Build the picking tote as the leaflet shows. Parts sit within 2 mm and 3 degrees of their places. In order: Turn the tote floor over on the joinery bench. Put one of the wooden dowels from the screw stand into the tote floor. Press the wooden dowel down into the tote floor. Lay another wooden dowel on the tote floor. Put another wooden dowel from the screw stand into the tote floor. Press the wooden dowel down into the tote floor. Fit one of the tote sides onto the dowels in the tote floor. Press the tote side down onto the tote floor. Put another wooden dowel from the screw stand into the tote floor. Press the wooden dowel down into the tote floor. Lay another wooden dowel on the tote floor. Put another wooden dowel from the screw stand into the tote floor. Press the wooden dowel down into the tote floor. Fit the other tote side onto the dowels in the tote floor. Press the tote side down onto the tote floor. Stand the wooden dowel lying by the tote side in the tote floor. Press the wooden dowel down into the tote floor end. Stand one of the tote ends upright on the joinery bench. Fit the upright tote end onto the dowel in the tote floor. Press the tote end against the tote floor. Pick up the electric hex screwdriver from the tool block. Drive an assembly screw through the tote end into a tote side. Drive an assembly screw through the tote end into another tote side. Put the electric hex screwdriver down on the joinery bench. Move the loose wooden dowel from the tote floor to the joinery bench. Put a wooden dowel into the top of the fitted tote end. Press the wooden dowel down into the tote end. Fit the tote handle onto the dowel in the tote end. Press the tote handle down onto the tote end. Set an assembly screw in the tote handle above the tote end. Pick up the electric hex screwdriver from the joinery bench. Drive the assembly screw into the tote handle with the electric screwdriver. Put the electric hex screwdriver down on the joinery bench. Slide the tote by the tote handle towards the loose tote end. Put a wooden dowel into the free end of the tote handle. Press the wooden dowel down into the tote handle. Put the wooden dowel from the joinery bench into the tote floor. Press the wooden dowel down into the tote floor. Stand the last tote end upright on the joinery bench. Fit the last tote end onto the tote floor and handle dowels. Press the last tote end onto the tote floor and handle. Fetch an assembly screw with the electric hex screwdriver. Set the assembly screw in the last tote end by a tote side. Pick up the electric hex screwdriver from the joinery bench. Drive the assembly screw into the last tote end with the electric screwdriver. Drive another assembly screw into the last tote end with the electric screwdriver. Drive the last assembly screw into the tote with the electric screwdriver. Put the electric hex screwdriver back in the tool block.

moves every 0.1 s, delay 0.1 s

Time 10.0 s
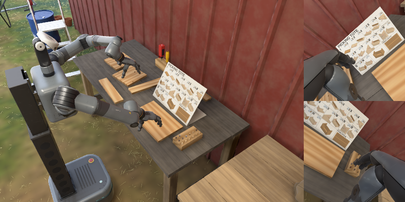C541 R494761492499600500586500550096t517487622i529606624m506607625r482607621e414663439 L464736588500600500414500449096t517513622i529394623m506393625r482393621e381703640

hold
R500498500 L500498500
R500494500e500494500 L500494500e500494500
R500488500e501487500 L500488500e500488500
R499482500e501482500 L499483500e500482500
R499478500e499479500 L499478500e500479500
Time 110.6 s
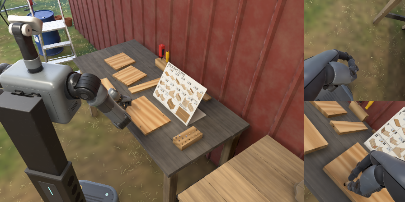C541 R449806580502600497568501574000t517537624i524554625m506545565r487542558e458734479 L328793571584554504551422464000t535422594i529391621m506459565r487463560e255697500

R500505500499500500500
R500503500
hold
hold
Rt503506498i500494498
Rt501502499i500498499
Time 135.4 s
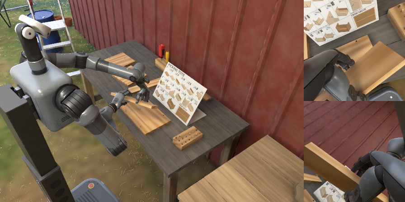C541 R455766559552558563525419553045t517516623i526578625m506578625r485578621e457734436 L481763549468581451446442439068t517492624i528407626m506407625r483407621e392694563

Rt500504500i499494500m500495500r500495500 Li499527500m499524496r500512500
Rt500504500i499494500m500495500r500495500 Li499527500r500512500
Rt500504500i499494500m500495500r500495500 Li499527500r500512500
Rt500504500i499494500m500495500r500494500 Lt505446481i499527499m499524496r500512500
Rt500504500i499494500m500495500r500494500 Li499527499m499524496r500512500
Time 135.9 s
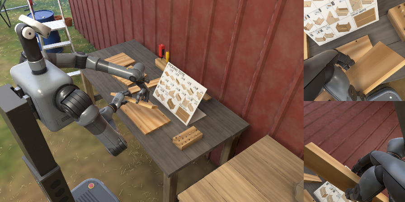C541 R455766559552558563525419553030t517522624i525568625m506569625r485569621e457734436 L481763548468581451446442439068t517491624i528407626m506407625r483407621e392694563

Rt500504500i499494500m500495500r501494500 Li499527500r500512500
Rt500504500i499494500m500495500r501494500 Li499527500m499524496r500511500
Rt500504500i499493500m500495500r501494500 Li499527500m499524496r500511500
Rt500505500i499493499m500495500r501494500 Li499527500m499524496r500512500
Rt500500499i500498499m500495500r500499499 Li499527500m499524496r500512500
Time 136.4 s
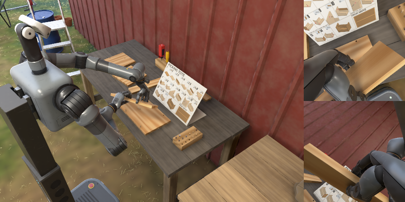C541 R455766559552558563525419553017t517527624i525560625m506561625r486561622e457734436 L481763548468581450446442439068t517491624i528407626m506407625r483407621e392694563

Rt500500499m500494500 Li499527500m499524496r500512500
Rt501513497i499492498m500497499r500497499 Li499527500m499524496r500511500
Rt504535487i498480492m500492495r500496498 Li499527500m499524496r500511500
Rt507550473i498471485m500487491r501493497 Li499527500m499524496r500512500
Rt509552468i497468482m500484491r501492497 Li499527500m499524496r500512500
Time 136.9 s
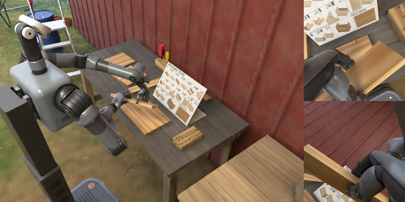C541 R455766559552558563525419553013t516528623i524557625m506558625r486559621e457734436 L481763548469581450446442439068t517491624i528407626m506407625r483407621e392694563

Rt509552468 Li499527500m499524496r500512500
Ri497467481 Li499527500m499524496r500511500
Li499527500m499524496r500512500
Rt510551469 Li499527500m499524496r500512500
Li499527500m499524496r500512500
Li499527500m499524496r500512500
Li499527500m499524496r500512500
L499500500t503458490i500521501m499518498r500509500
Lt501485499i500507501m500506500r500503500
Lt500501500i500499500m500499500r500499500
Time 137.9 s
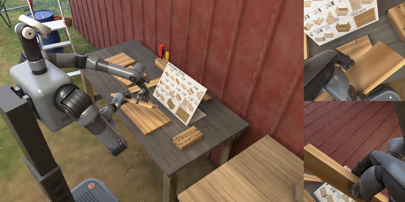C541 R455766559552558563525419553011t516530623i524557625m506558625r486559621e457734436 L481763548469581450446442439069t517492624i528407626m506407625r483407621e392694563

Lt500501500i500499500m500499500r500499500
Lt500501500i500498501m500498500r500498500
L500499500t500501500i500498500m500498500r500498500
Lt500504499i501494499m500495500r500495500
R500499500 Lt500510499i501493498m500489500r499491500
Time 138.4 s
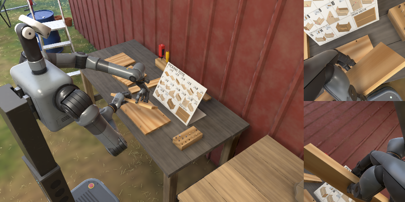C541 R455766559552558563525419553011t516530623i524557625m506558624r486558621e457734436 L481763549468581451446442439076t517495624i528403626m506404625r483404621e392694563

Lt500516498i501494498r499492500
Lt500516498i500496498m500494499r499493500
Lt500509499
hold
Rr501492497
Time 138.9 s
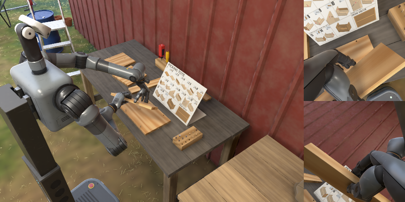C541 R455766559552558563525419553011t516530623i524557625m506558624r486558621e457734436 L481763549468581451446442439096t517514621i529399625m506393624r482393621e392694563

hold
L500498501t500499500
L503491505
L506483510
L508479512
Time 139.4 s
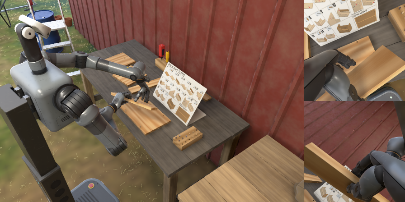C541 R455766559552558563525419553011t517530623i524557625m506558624r486557621e457734436 L482760550468581451446442439096t517513622i529399625m506393624r482393621e393693563

L508480512
L505488507
hold
hold
R499499500500500499500
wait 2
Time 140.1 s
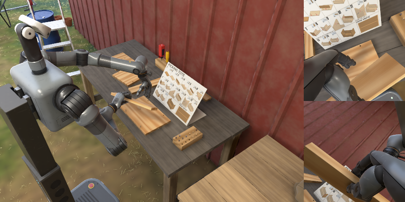C541 R455766560552558563525419553011t517530623i524557625m506557624r486557621e457734436 L485754554468581451446442439096t517513622i529399625m506393624r482393621e395689562

hold
R500499499
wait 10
Lt507498501i501494498m500499500
Lt536475502i502483493m500490499r500496499
Lt557444489i504468481m500479495r499486494
Lt551418468i504467476m500463483r498476487
Lt512412454i503477480m500466480r497472482
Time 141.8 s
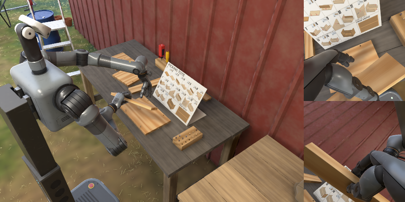C541 R455766559552558563525419553011t517530623i524557625m506557624r486557621e457734436 L485754554468581451446442439092t554490623i530381618m506382623r481388619e395689562

Lt485437463m500481487r498482487
Li501495495m500492492r499491492
Lt489491496i499505503m500498498
Rr501492496 Lt497504507i495547518m500527517r501511508
Lt496516516i492588499m500583516r505555519
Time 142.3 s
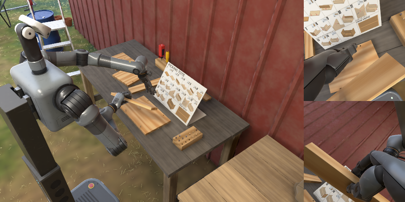C541 R455766559552558563525419553011t517530623i524557625m506557624r486557621e457734436 L485754554468581451446442439029t563400575i533361601m506349603r479360601e395689562

Lt486526522i493583462m500605475r508594493
Lt478527518i497548450m500576445r507584452
Lt482520512m500528448r503544441
Lt488511504i500501490m500503477
Lt494503499i500500497m500499492
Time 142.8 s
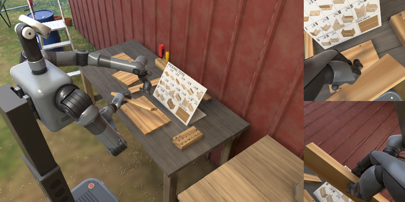C541 R455766559552557563525419553011t517530623i524557625m506557624r487557620e457734436 L485754554468581451446442439000t543430600i524459571m506460573r487463572e395689562

Lt497502500i500500498r500500497
R501499501496498502500e506496499 Li500500498
R502499502490494505500 Lt499500501
R502498503487491506500 L504500511500501498500t498500501i500500498
R502497503486490507500 L510499529500503494500t498500500i500500498
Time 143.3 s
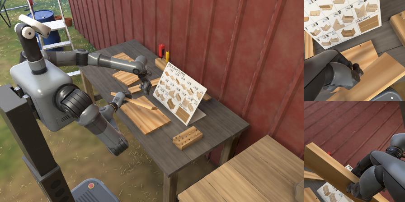C541 R456766560547564561525424560011t517530623i524557625m506557624r487557620e459732435 L485754554468581451446442439000t539435602i525458568m506459565r487463560e395689562

R502496504486490507500 L513498538501504492500
R501497505486491507500 L511500538501503492500t499500499i500499498
R502497505487491507500e520488506 L505500533501503491500
R502498504487491507500e524483509 L499499530501504490500
R501499504487493507500 L492499527501505488500i500500499
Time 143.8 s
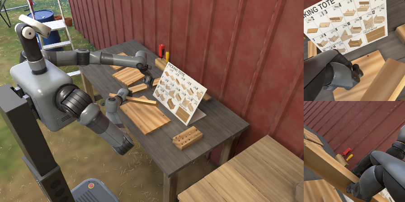C541 R456766562527583548521446581011t517530623i524557625m506557624r487557620e467728434 L490754572476585453436450442000t538436602i525457566m506459565r487463560e396688562

R500500504487495507500 L485499525501505487500
R501502504488496506500 L478500524501506485500e455509529
R501504505489498506500 L472500523501506484500
R501505505490501506500 L468501519501506484500
R501506504491503506500 L466502514501506484500t499499500i500501499
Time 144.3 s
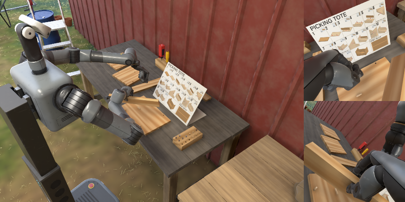C541 R456768564510596528519471594011t517530623i524557625m506557624r487557620e477718444 L480754587497591458418473449000t538436602i525457566m506459565r487463560e370694577

R501507503493505505500 L466504510501506485500
R501509503493507504500 L467507507501506487500
R501511504494509504500 L468510502501505489500
R501512505495511503500 L468513499500504490500
R501513504495513503500e489507514 L468517495500504491500
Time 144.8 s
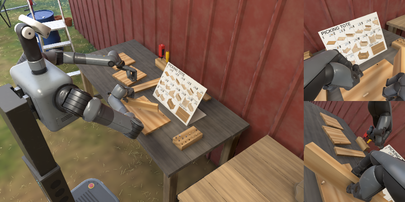C541 R457773566504599515531485594011t517530623i524557625m506557624r487557620e476719450 L464757591514591460410495457000t537437602i525457565m506459565r487463560e348698579

R500515503496515502500e487508514 L468519491500504492500
R500516503497517501500 L467521487500503493500
R500517503497518501500 L467523485500502494500t500499499e468502493
R501517503497518502500 L465526482500503494500
R501518503497518502500 L465527482500503494500
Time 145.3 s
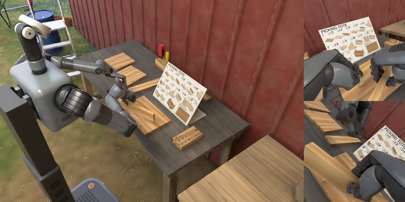C541 R457782567502600507557493582011t517530623i524557625m506557624r487557620e467724457 L446767586525588460408509463000t537437602i525457565m506459565r487463560e329701576

R500517503497517501500t507551469r500493497 L474519487500502496500
R500517504497517501500 L489508494
R501512503497513501500
R501505501499506500500 L501500499500500500500
hold
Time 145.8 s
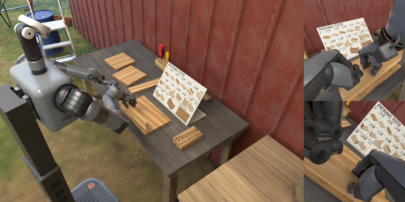C541 R457791569500600501580500561011t516530623i524557625m506557624r486558620e457727466 L436775581529587460407515466000t538436602i525457565m506459565r487463560e320702573

hold
Lt499499500
hold
R500500500499500500500
R499504500498500499500
